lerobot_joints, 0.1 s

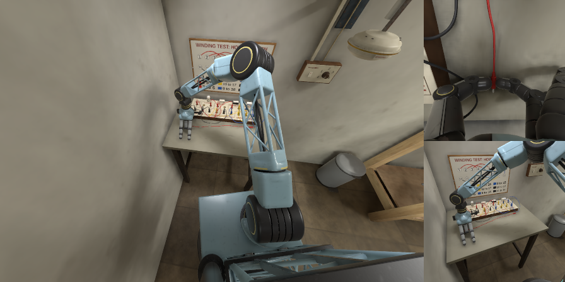R joints 3 55 39 90 -38 52 -117, 730 281 2, -6 2 -100, -97 24 6, 6, tips 0 -17 156, 30 124 157, 0 12 160, -30 119 162. Torso joints 445. Base. Camera 12 194 787, 58 -7 -81, -12 -99 0
{"j1.pos": 3.4, "j2.pos": 54.6, "j3.pos": 38.9, "j4.pos": 90.1, "j5.pos": -37.5, "j6.pos": 51.9, "j7.pos": -117.5, "grip.pos": 4, "thumb_x.pos": 0.0, "thumb_y.pos": -16.8, "thumb_z.pos": 156.0, "index_x.pos": 30.3, "index_y.pos": 124.3, "index_z.pos": 157.4, "middle_x.pos": 0.0, "middle_y.pos": 12.2, "middle_z.pos": 159.7, "ring_x.pos": -30.3, "ring_y.pos": 119.2, "ring_z.pos": 161.8, "t1.pos": 445.0, "forward.pos": 0.0, "left.pos": 0.0, "turn_left.pos": 0.0}

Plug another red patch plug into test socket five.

{"j1.pos": 3.4, "j2.pos": 55.2, "j3.pos": 38.8, "j4.pos": 90.0, "j5.pos": -37.4, "j6.pos": 52.0, "j7.pos": -117.6, "grip.pos": 0, "thumb_x.pos": 0.0, "thumb_y.pos": -9.3, "thumb_z.pos": 152.4, "index_x.pos": 30.3, "index_y.pos": 119.3, "index_z.pos": 161.9, "middle_x.pos": 0.0, "middle_y.pos": -3.2, "middle_z.pos": 150.1, "ring_x.pos": -30.3, "ring_y.pos": 119.3, "ring_z.pos": 161.7, "t1.pos": 444.4, "forward.pos": 0.0, "left.pos": 0.0, "turn_left.pos": 0.0}
